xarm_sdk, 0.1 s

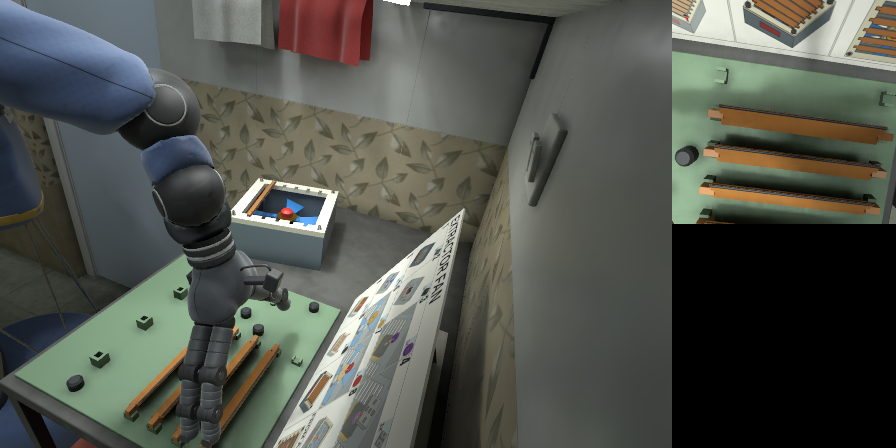R 325 -953 66, 15 -26 -95, -85 -53 1, 152, tips 0 -119 156, 15 118 160, -15 118 160. Base. Camera 142 -1279 521, 60 62 -50, 76 -65 11
arm.set_servo_cartesian([324.7, -953.4, 65.7, 179.4, -17.6, -57.8])
arm.set_gripper_position(850)
arm.move_thumb(0.0, -119.2, 156.3)
arm.move_index(15.2, 118.3, 160.1)
arm.move_middle(-15.2, 118.5, 160.0)
base.move(0.0, 0.0, 0.0)

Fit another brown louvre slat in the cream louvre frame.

arm.set_servo_cartesian([315.4, -967.8, 60.0, 179.1, -18.0, -58.2])
arm.move_thumb(0.0, -120.0, 155.7)
arm.move_index(15.2, 118.8, 159.3)
arm.move_middle(-15.2, 119.5, 159.0)
base.move(0.1, 0.0, 0.0)
